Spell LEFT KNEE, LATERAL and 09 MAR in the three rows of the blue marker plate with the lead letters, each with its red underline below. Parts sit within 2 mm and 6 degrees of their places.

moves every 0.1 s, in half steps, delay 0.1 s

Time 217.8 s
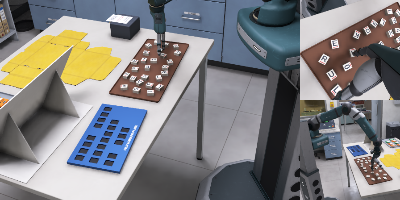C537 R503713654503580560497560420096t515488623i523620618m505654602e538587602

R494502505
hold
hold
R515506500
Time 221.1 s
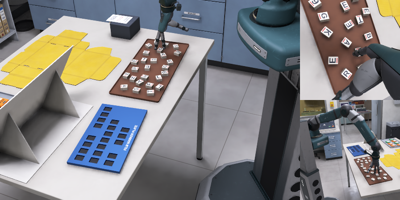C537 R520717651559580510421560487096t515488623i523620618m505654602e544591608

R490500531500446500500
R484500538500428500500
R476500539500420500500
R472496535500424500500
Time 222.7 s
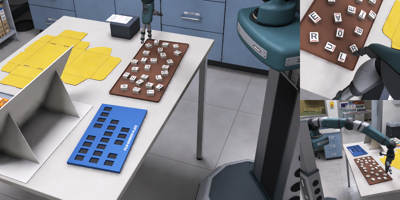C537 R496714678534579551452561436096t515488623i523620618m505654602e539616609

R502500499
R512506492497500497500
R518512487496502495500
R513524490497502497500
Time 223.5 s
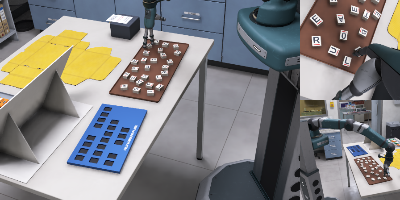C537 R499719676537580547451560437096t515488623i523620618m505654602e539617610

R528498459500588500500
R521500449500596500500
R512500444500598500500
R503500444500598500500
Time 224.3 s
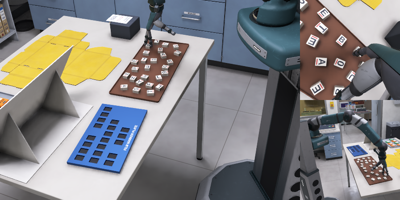C537 R504719652554580474428560535096t515488623i523620618m505654602e539600608

R456500465500598500500
R450500472500598500500
R446500483500598500500
R447500493500598500500
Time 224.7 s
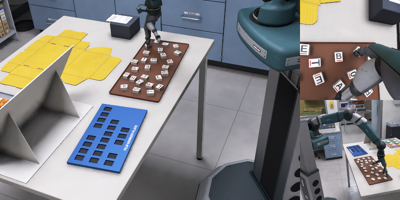C537 R494719643522580444471560574096t515488623i523620618m505654602e536598604

R444500501500600500500
R447500513500600500500
R449500523500598500500
R453500532500598500500
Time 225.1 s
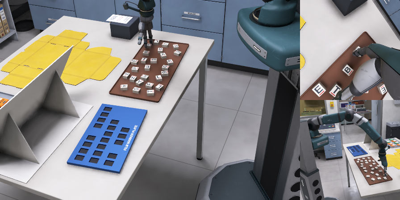C537 R480719643478580444529560574096t515488623i523620618m505654602e533601602

R459500540500600500500
R470500546500598500500
R479496547501592502500
R488480532501558502500
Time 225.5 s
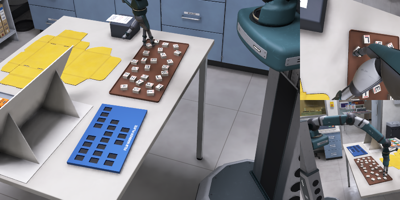C537 R470719653446580473572560535096t515488623i523620618m505654602e531610602

R500464511500518500500
R526466504500490500500
R550480504500474500500
R555496506500472500500
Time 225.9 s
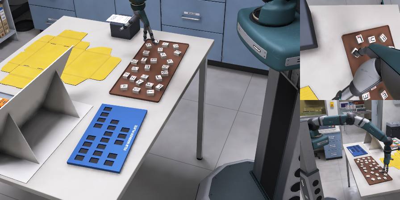C537 R471714657442580486578560519096t515488623i523620618m505654602e532606602

R548504505500476500500
R529506502500486500500
R511502500500494500500
hold
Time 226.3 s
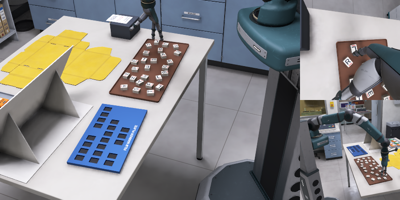C537 R480714658445580477574560531096t515488623i523620618m505654602e536600605

hold
R493506514
R488514527
R491526519
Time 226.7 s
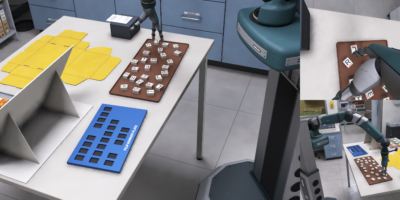C537 R480714659445580476573560532096t515488623i523620618m505654602e536602605

R498530505500498500500
R506520489500480500500
R512506479500458500500
R523500468500432500500
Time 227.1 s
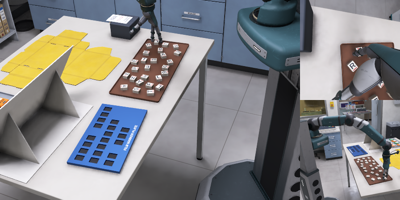C537 R480719660447580472571560536096t515488623i523620618m505654602e536608606

R535500460500410500500
R547500463500398500500
R553500472500394500500
R556498483500396500500
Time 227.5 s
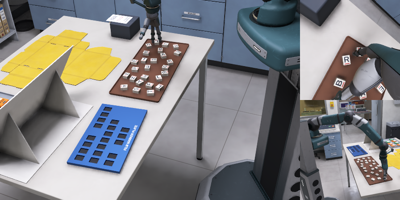C537 R488719652473580446536560571096t515488623i523620618m505654602e538602607

R558498493500396500500
R556500508500396500500m500500499
R556500516500396500500
R550500528499396498500
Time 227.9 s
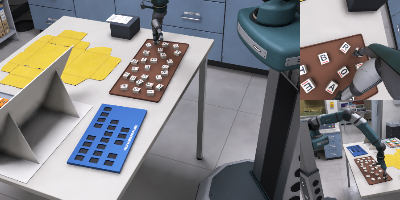C537 R502719650518580443475560576096t515488623i523620618m504653602e541598608

R542500536499394498500
R535500543500396500500
R525500550500396500500
R514500555500396500500
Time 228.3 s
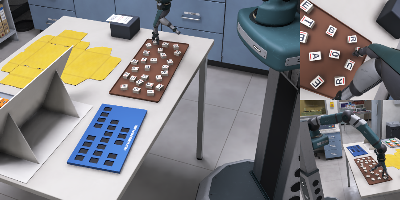C537 R513719659553580472429560537096t515488623i523620618m504653602e544601611

R504500557500396500500
R492500556500396500500
R481500555500396500500
R469500549500396500500
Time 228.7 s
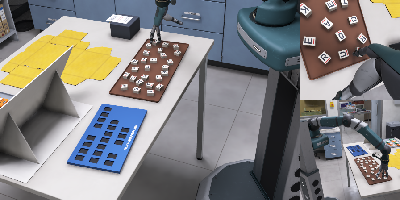C537 R515719671559580512422560483096t515488623i523620618m504653602e545609613

R464496541500402500500
R476480524500438500500
R496464506501480502500
R530466489501512502500
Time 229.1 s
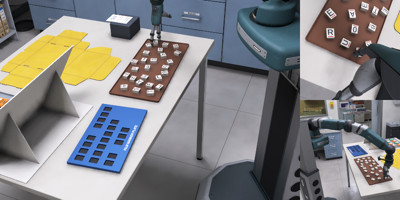C537 R507718683535580549455560434096t515488623i523620618m504653602e543618613

R565478473500532500500
R596490454500548500500
R611496441500558500500
R592504445500548500500
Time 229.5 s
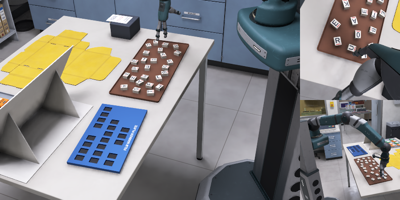C537 R520713677543580542442560445096t515488623i523620618m504653602e548600613

R561508461497534499500
R528508481497518499500
hold
hold
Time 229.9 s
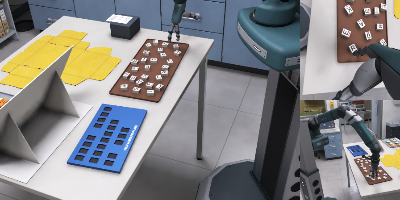C537 R535714668553580528429560463096t515488623i523620618m504653602e554590614

hold
R509506485500502500500
R514512474500504500500
R511522480
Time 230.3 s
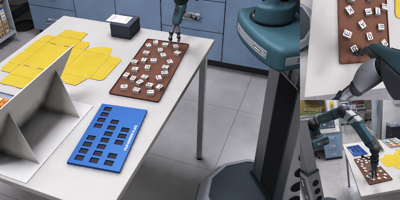C537 R536715666553580528429560464096t515488623i523620618m504653602e554589613

R505530491500504500500
R506522489500520500500
R507508477500542500500
R508500459500570500500
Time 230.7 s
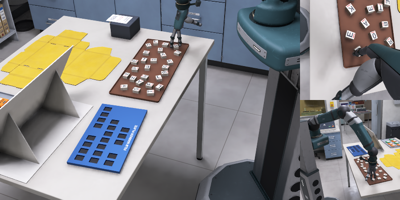C537 R538719662556580521425560472096t515488623i523620618m504653602e554591614

R504500446500592500500
R493500442500600500500
R483500442500604500500
R472498447500604500500
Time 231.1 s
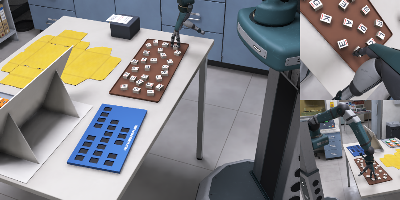C537 R537719649557580481424560525096t515488623i523620618m504653602e554587612

R463500453500604500500
R454500462500606500500
R449500470500604500500
R444500484500604500500
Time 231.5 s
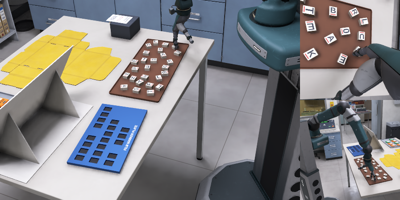C537 R528719638527580446464560572096t515488623i523620618m504653602e551584609

R440500494500604500500
R441500505500604500500
R441500516500604500500
R447500528500604500500
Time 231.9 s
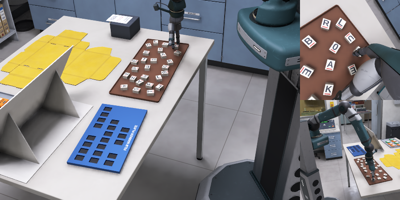C537 R513719638481580443525560576096t515488623i523620618m504653602e547585607

R453500537500606500500
R463500545500606500500
R471500553500604500500
R482500557500604500500
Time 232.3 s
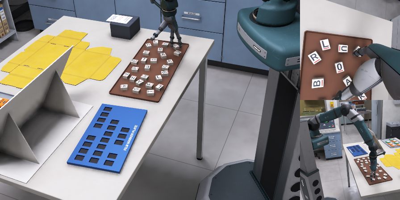C537 R502719648446580473571560536096t515488623i523620618m504653602e543588606

R490496555500598500500
R497480537501562502500
R500464509501518502500
R503466481500484500500
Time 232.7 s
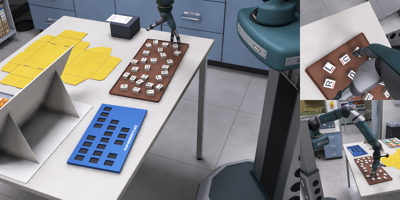C537 R500717658440580506580560492096t515488623i523620618m504653602e543591607

R506478460500460500500
R511488438500436500500
R518492419500420500500
R530496412500410500500
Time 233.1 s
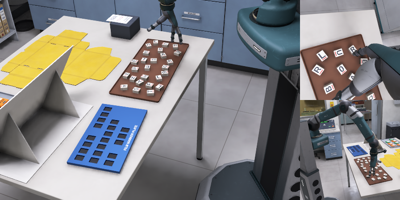C537 R502712647442580484577560521096t515488623i523620618m504653602e544583604

R539498412500406500500
R546502422500410500500
R546506433499420498500
R536508453499440498500
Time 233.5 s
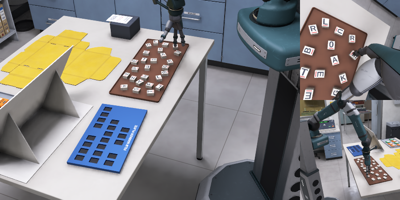C537 R512712628464580452547560565096t515488623i523620618m504653602e545575600

R524510471500460500500
R514508487500480500500
hold
R500500500
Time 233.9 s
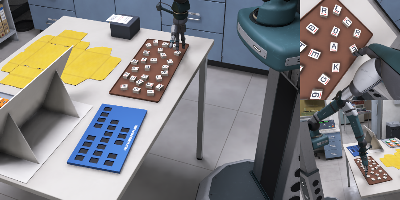C537 R517714622478580444529560575096t515488623i523620618m504653602e546574600

hold
R498500501
R486506504
R475512509
R481524506
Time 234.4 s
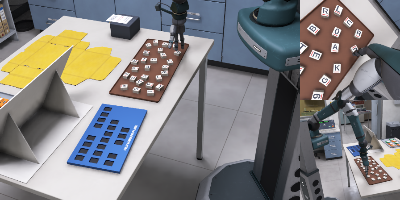C537 R515715622478580444529560574096t515488623i523620618m504653602e545575600

R495530502500496500500
R512520497500480500500
R524506496500458500500
R541500494500430500500
